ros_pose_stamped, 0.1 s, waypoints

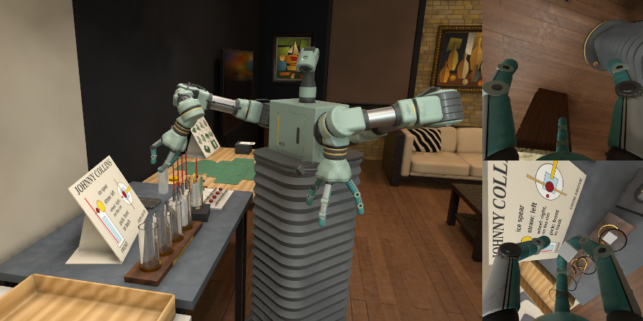R 562 -170 282, 36 -36 -86, -62 60 -50, 35, tips 0 -31 147, 21 11 149, -20 10 149. L 320 440 271, 0 0 -100, 0 -100 0, 142, tips 0 82 147, 71 -41 147, -71 -41 147. Base. Camera 1048 1115 670, -52 -81 -26, -84 54 1
right_pose: {position: {x: 0.5619, y: -0.1704, z: 0.2822}, orientation: {x: -0.374, y: 0.890, z: -0.242, w: 0.099}}
right_gripper: {position: 0.0347}
right_thumb: {thumb_x: 0.0000, thumb_y: -0.0311, thumb_z: 0.1466}
right_index: {index_x: 0.0206, index_y: 0.0106, index_z: 0.1495}
right_middle: {middle_x: -0.0197, middle_y: 0.0095, middle_z: 0.1490}
left_pose: {position: {x: 0.3199, y: 0.4396, z: 0.2714}, orientation: {x: 1.000, y: 0.000, z: -0.001, w: 0.001}}
left_gripper: {position: 0.1421}
left_thumb: {thumb_x: 0.0000, thumb_y: 0.0820, thumb_z: 0.1466}
left_index: {index_x: 0.0711, index_y: -0.0410, index_z: 0.1465}
left_middle: {middle_x: -0.0711, middle_y: -0.0411, middle_z: 0.1465}
base: {forward: 0.0000, left: 0.0000, turn_left: 0.000}

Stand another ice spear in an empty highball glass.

right_pose: {position: {x: 0.5590, y: -0.0972, z: 0.2862}, orientation: {x: -0.372, y: 0.891, z: -0.242, w: 0.099}}
right_gripper: {position: 0.0205}
right_thumb: {thumb_x: 0.0000, thumb_y: -0.0303, thumb_z: 0.1458}
right_index: {index_x: 0.0151, index_y: 0.0098, index_z: 0.1479}
right_middle: {middle_x: -0.0152, middle_y: 0.0087, middle_z: 0.1478}
left_pose: {position: {x: 0.3197, y: 0.4391, z: 0.2716}, orientation: {x: 1.000, y: 0.000, z: -0.001, w: 0.001}}
base: {forward: 0.0002, left: 0.0002, turn_left: 0.000}
